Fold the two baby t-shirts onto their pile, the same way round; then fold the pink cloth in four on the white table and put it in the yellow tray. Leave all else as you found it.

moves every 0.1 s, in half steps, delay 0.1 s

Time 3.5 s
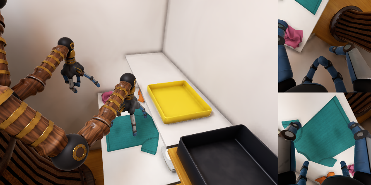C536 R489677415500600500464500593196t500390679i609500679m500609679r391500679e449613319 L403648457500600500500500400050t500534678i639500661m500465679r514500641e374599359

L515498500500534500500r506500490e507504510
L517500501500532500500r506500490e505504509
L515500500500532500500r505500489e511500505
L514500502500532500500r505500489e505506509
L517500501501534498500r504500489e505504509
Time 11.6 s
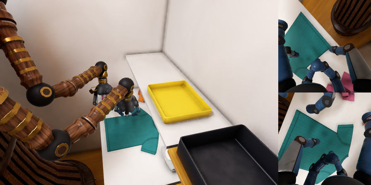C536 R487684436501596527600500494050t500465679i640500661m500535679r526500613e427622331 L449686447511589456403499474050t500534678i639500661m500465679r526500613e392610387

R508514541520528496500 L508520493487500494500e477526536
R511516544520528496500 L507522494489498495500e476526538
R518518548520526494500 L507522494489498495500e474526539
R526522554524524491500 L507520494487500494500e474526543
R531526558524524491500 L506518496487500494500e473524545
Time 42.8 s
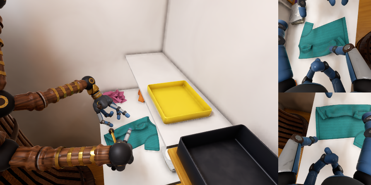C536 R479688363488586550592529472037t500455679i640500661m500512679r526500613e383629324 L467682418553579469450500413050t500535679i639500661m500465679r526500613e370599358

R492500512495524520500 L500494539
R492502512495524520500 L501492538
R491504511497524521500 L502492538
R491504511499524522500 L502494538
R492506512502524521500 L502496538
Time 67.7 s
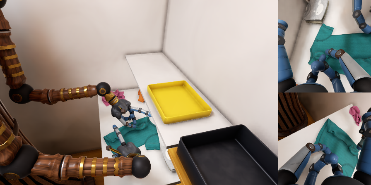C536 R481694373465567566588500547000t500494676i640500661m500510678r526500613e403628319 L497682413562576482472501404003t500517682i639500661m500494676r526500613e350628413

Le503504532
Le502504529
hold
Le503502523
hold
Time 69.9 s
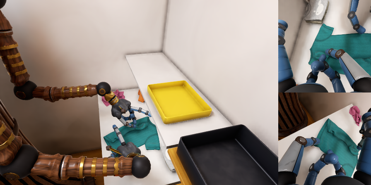C536 R481694373465567565588500547044t500464680i640500661m500527679r526500613e403628319 L497682413562576482471501404003t500517682i639500661m500494676r526500613e349629420

Rt500500499m500506500 Lt500506501m500494501
Lt500510502
Rt500499500 Lt500510502
Lt500510501m500494501
Lt500510501m500494501
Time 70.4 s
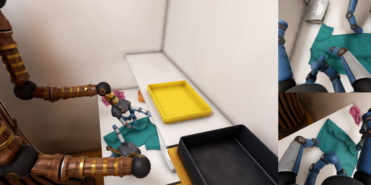C536 R481694373465567565588500547049t500465679i640500661m500534679r526500613e403628319 L497682413562576482471501404019t500527684i639500661m500489677r526500613e349629420

Lt500510501m500494501
Lt500510500m500494500
Lt500510500m500494500
Lt500510500m500494501
Lt500510499m500492502
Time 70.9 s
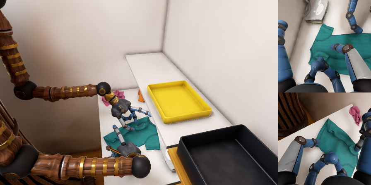C536 R481694373465567565588500547050t500465679i640500661m500534679r526500613e403628319 L497682413562576482471501404047t500545685i639500661m500479677r526500613e349629420

Lt500509499
Lt500502497
Lt500496496
L498498499t500493496
L506500496
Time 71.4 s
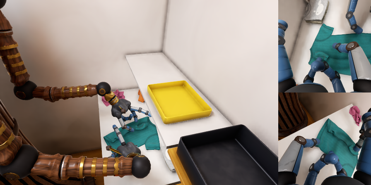C536 R481694373465567565588500547050t500465679i640500661m500534679r526500613e403628319 L497682413562576482471501404055t500547680i639500661m500473679r526500613e349629420

R497500503 L514500493
R498500504500498500500 L525502489
L533504484
R499500502 L543508478
R498502504 L549512474
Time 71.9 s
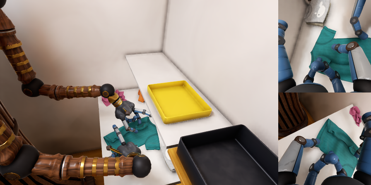C536 R481695373464567565588500548050t500465679i640500661m500534679r526500613e404628319 L504683409562577482472501404053t500545679i639500661m500473679r526500613e355629427

R498504504500498500500 L551516475
R498504504 L550520472
R498504504 L548522471
R497504503 L546522470
R497506503 L544526471
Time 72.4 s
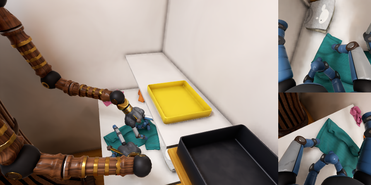C536 R481696374463567565587500549050t500465679i640500661m500534679r526500613e405628319 L518689402562577483472501404053t500545679i639500661m500473679r526500613e373625443

R497508503 L542530471
R497508501 L535530476
R497506501 L526524481
R497504501 L517518488
R497504501 L509514491
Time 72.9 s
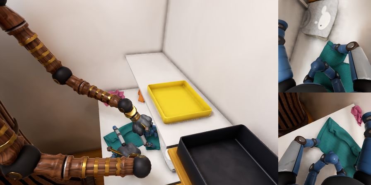C536 R481699375464567565587500549050t500465679i640500661m500534679r526500613e405628319 L529698395562577482472501404053t500545679i639500661m500473679r526500613e391619446

L504506495
hold
R497498501
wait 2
R497500501 L496500500
R497502503 L497502501
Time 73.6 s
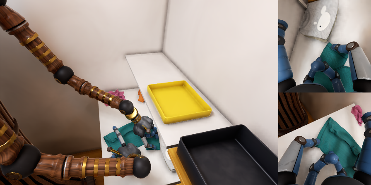C536 R481699375464567565587500549050t500465679i640500661m500534679r526500613e405628319 L530699395562576482471501404053t500545679i639500661m500473679r526500613e392619445

R497504503 L497504501
R497506503 L497506501
R497506503 L497508501
R497506503 L497506503
R497504503 L497502503
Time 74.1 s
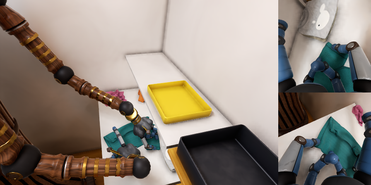C536 R480701375463567565587500549050t500465679i640500661m500534679r526500613e405628319 L530701395562576482471501404053t500545679i639500661m500473679r526500613e393618445

R497502503 L497502501
R497502501
hold
Lt500499499
hold
Lm500506500
Rt500499501 Lt500493503
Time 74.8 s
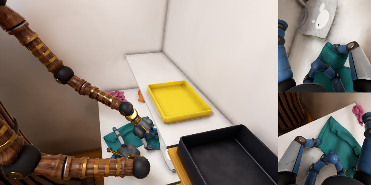C536 R480702375464567565587500549049t500465679i640500661m501534679r526500613e405628319 L530701395562576482471501404050t500544678i639500661m501474679r526500613e393618445

Lt500492502m499506500
Lt500491502m499506500
Lt500490501m499506500
Lt500490500m500506500
Lt500490500m500506500
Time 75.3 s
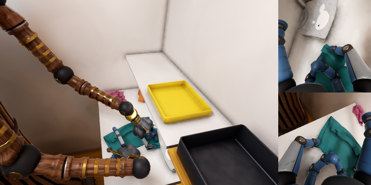C536 R480701375463567565587500549049t500465679i640500661m501534679r526500613e406628319 L530701394562576481471500404029t500532682i639500661m500483679r526500613e393618445

Rt500498500 Lt500490499m500507498
Lt500490499m500509497
Lt500490499m500508497
Lt500490499
Lt500493501
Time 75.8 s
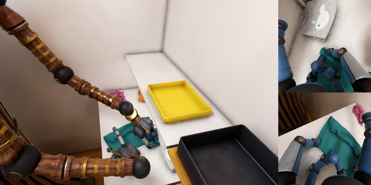C536 R480702375464567565587500549050t500465679i640500661m501534679r526500613e406628319 L530701394562576481471500404004t500518681i639500661m500494677r526500613e393618445

Rt500499501 Lt500489497m500501499
Rt500500501 Lt500481490
Rm499494500 Lt500481490
Rt500508502 Lt500481490
Rt500509501
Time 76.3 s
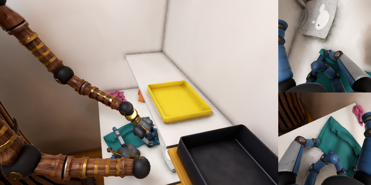C536 R480701375463567565587500549045t500466680i640500661m501530679r526500613e406628319 L530701394562576482471500404001t500509680i639500661m500488679r526500613e393618445

Rt500510500m499494500 Lt500488493
Rt500510499m499494500 Lt500494496
Rt500510499m499494500 Lt500499499
Rt500510499m499494500 Lt500504501
Rt500508500m499494500 Lt500506502
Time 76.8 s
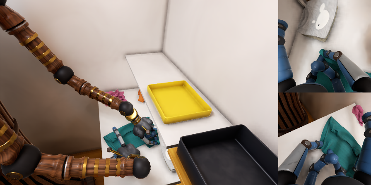C536 R480701375463567565587501549022t500482680i640500661m501523680r526500613e406628319 L530701395562576482471501404002t500510680i639500661m500488679r526500613e393618445

Rt500505502m499494500 Lt500508502
Rt500510498m499494500
Rt500518491m499494500 Lt500504500
Rt500519490m499493498 Lt500497498
Rt500506496m498491497 Lt500490495
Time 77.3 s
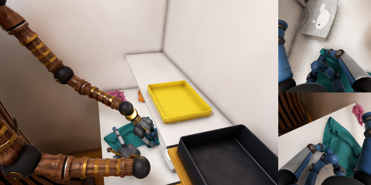C536 R480701375463567565587500549002t500497677i640500661m502518681r526500613e406628319 L530701395562576482471501404002t500514680i639500661m500492677r526500613e393618445

Rt500500499m498490496 Lt500482490
Rt500498500 Lt500481489
R497498503t500500499m498489495 L497498501t500482489
R497496501t500502498m498489495 L499494502t500483490
R497496501t500503497 L499494502t500491494
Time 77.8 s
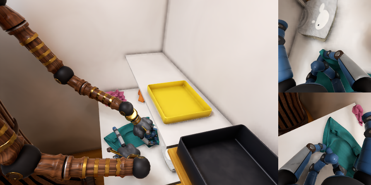C536 R480701375464567565587500549002t500493677i640500661m502515681r526500613e405628319 L530701395562576482471501404001t500507677i639500661m500487680r526500613e393618445

R497496501 Lt500496497
Lt500498498
hold
Rm498498499
Rm498491495 L497498501
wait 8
R497494501496500498500 L497492503
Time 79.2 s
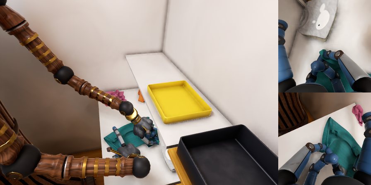C536 R480701376464567565587500549002t500493677i640500661m501515680r526500613e405628319 L530701395562576482471501404001t500507677i639500661m500486680r526500613e393619445

R497490501493500497500 L495486502
R494488504490500493500 L492482503
R492486507488500492500 L491480505497500501500
R491484509484500491500 L491472509495500502500
R492482514481500489500 L491470516492500503500
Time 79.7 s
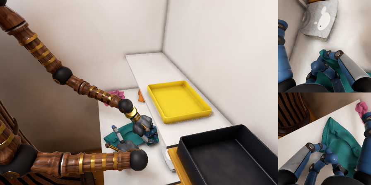C536 R480698376467574559587500549002t500493677i640500661m501515680r526500613e401629319 L528697395561577481471499404001t500507677i639500661m500486680r526500613e390619446

R488484517481498489500 L490472517490500502500
R488488517481498489500 L489476519490500502500
R486490516481500489500 L488478521490500502500
R486490516481500489500 L485482524490500502500
R488492517481500489500 L483484528492500503500
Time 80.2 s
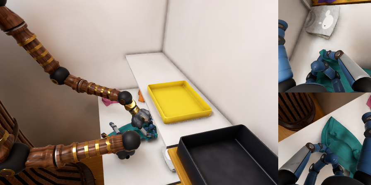C536 R477695380476587542587500549002t500493677i640500661m501514680r526500613e394629321 L525690401560576474472489405001t500507677i639500661m500487680r526500613e384622448

R488494517481500489500 L482486529494502504500
R488494517481500489500 L483488532494502504500e488502517
R487494518481500489500 L483490532494500504500
R487494518481500489500 L481494533493500506500
R488496517481500489500 L482496531491500505500
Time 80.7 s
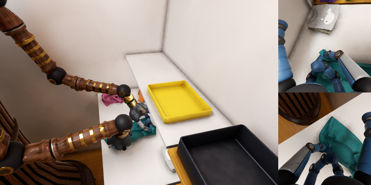C536 R475694384485595527587500549002t500493677i640500661m501514680r526500613e391629322 L521687408557576469471483406001t500507677i639500661m500487680r526500613e379623450

R488498517481500489500 L482500529491500505500
R486500516481500489500 L482504531491500505500
R486500516481500489500 L483508532491500505500
R486502516479500488500 L484510530491500505500
R488502517479500488500 L485510528491502505500
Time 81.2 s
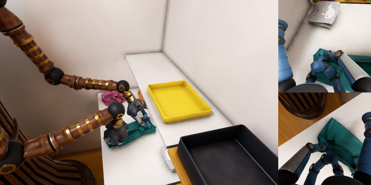C536 R472695388495599509587500549002t500493677i640500661m501514680r526500613e390629323 L517688417554576463472474407001t500507677i639500661m500487680r526500613e375624450

R488502517481500489500 L484512526489502504500
R486502516481500489500 L486514527489500504500
R486504516481500489500 L487516525489500506500
R490506513483500490500 L488514521491500505500
R491506511486500492500 L491512516492502503500
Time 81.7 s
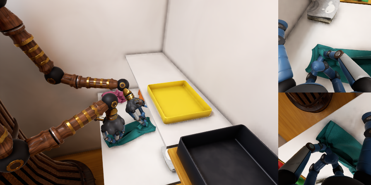C536 R470696392506599489587500549002t500493677i640500661m501514680r526500613e393629325 L513693424550574455473463411001t500508677i639500661m501487680r526500613e374624453

R492504507490500493500 L493510510494502504500
R494502504493500497500 L494508508497500503500
R496500500496500498500 L497502503497500501500
hold
R498500499
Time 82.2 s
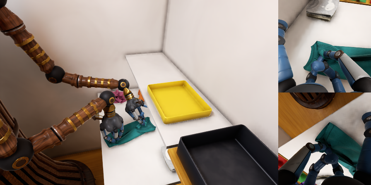C536 R469697393509598483587500549002t500493677i640500661m501514680r526500613e395629325 L512695426549573451473459413001t500508677i639500661m501487680r526500613e375623454

hold
hold
hold
Rt500490503m499506501
hold
Rt500490502
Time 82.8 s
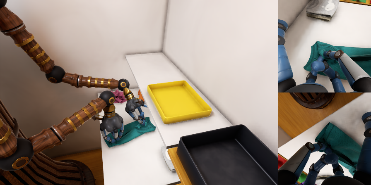C536 R469697393509598483587500549008t500488678i640500661m500516680r526500613e395629325 L512695426549573451473459413001t500508677i639500661m501487680r526500613e375623454

Rt500490502m500506500
Rt500490501m500506500
Rt500490501m500506500
Rt500490501m500506500
Rt500492500m500506500
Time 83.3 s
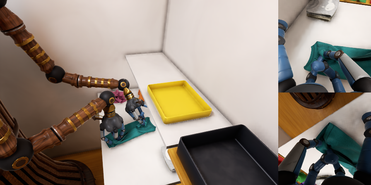C536 R469697393509598483587500549035t500471681i640500661m500526681r526500613e395629325 L512695426549573452473459413001t500508677i639500661m501487680r526500613e375623454

Rt500496499m500506500
Rt500500498m500506500
Rt500503497m500504499
Rt500502499m500501499
Rt500499500m500500499
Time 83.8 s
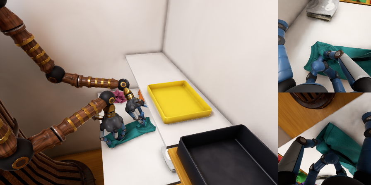C536 R469697393509598483587500549044t500469678i640500661m500532680r526500613e395629325 L512695426549573452473459413001t500508677i639500661m501487680r526500613e375623454

Lt500510503m499494501
hold
Lt500510502
Lt500506501m500494501
Lt500503499m500494500
Lt500499498m500494500
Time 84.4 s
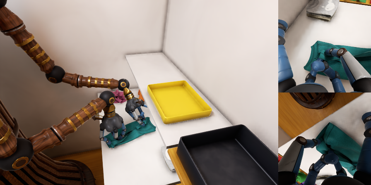C536 R469697393509598483587500549045t500467679i640500661m500532679r526500613e395629325 L512695426549573451473459413020t500520680i639500661m500480681r526500613e375623454

Lt500497497m500494500
Lt500497498m500494500
Lm500494500
Lm500494500
Lm500494500
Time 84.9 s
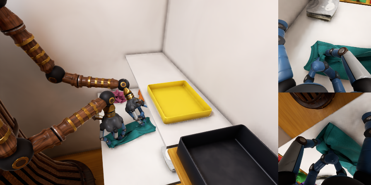C536 R469697393509598483587500549045t500467679i640500661m500532679r526500613e395629325 L512695426549573451473459413025t500517677i639500661m500472680r526500613e375623454

Lm500494500
Lm500496499
Lm500498499
Lm500500499
hold
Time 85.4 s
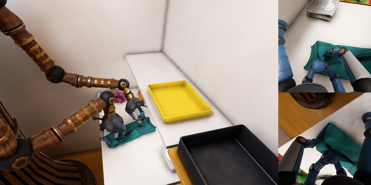C536 R469697393509598483587500549045t500467679i640500661m500532679r526500613e395629325 L512695426549573451473459413032t500517677i639500661m500465679r526500613e375623454

R498492499502500501500 L497498503
R497482501505500502500 L491494509
R497474501511500505500 L487490518
R498466499514500508500 L482486525e490500508
R499460488518500513500 L476480533502500501500
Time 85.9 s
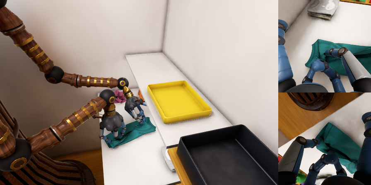C536 R469692394505599490587500549045t500467679i640500661m500532679r526500613e393629325 L510693430549573452473460412032t500517677i639500661m500465679r526500613e373624454

R498460475526500516500 L471474540504500500500
R499464458530500516500 L469470541507500499500
R501468444528500515500 L469470541510500498500
R503476435528500517500 L466474542512500497500
R504486434528500517500e479500502 L463478543512500497500
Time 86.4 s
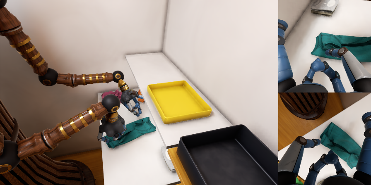C536 R468682383491598516587500549045t500467679i640500660m500532679r526500613e384629322 L502686442551575457473467410032t500517677i639500661m500465679r526500613e364626448

R505494436525500513500 L458484545512502499500
R507498442523500512500 L453488545512502499500
R505500445520500514500 L452488544512500497500
R507500446518500513500 L451490541512500497500
R507500450516500509500 L453494536510500498500
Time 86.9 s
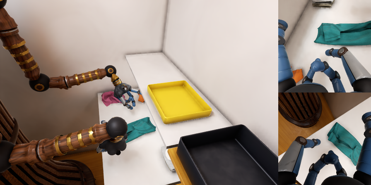C536 R470681368479591537587500549045t500467679i640500660m500532679r526500613e383629322 L489682455553577465472478407032t500517677i639500661m500465679r526500613e357629436

R505502459510500507500 L457496531509500500500
R502502470506500505500 L467498525506500501500
R503500479505500504500 L475500517504500500500
R501500487 L484500510
R500498496
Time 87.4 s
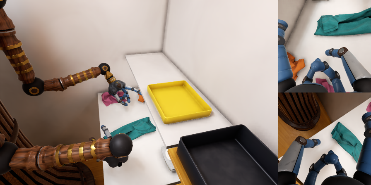C536 R471682360475587543587500549045t500467679i640500660m500532679r526500613e385629321 L482682461554578469472483406032t500517677i639500661m500465679r526500613e354629429

R498498499500500500500
hold
Lt500502500
Lt500510501
Lt500510501
Lt500510501
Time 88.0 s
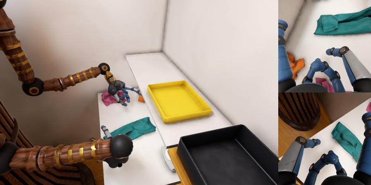C536 R471682360475587543587500549045t500467679i640500660m500532679r526500613e385629321 L482682461554578469472483406040t500525678i639500661m500465679r526500613e354629429

Lt500508500
Lt500505499
Lt500501499
hold
Lt500501500
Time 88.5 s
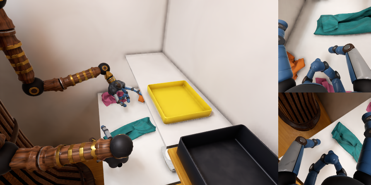C536 R471682360475587543587500549045t500467679i640500660m500532679r526500613e385629321 L482682461554578469472483406046t500531677i639500661m500465679r526500613e354629429

Lt500504502
hold
hold
hold
Rt500490500m500494501
Rt500487501m500494500
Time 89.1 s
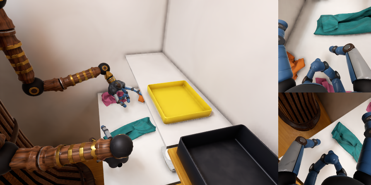C536 R471682360475587543587500549045t500467679i640500660m500532679r526500613e385629321 L482682461554578469472483406050t500535679i639500661m500465679r526500613e354629429

Rt500486501m500494500
Rt500485501m500494500
Rt500485501m500494500
Rt500485500m500494500
Rt500485500m500494500
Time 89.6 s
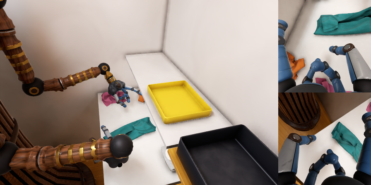C536 R471682360475587543587500549061t500443680i640500660m500523680r526500613e385629321 L482682461554578469472483406050t500535679i639500661m500465679r526500613e354629429

Rt500485499m500494500
Rm500494500
Rm500494499
hold
hold
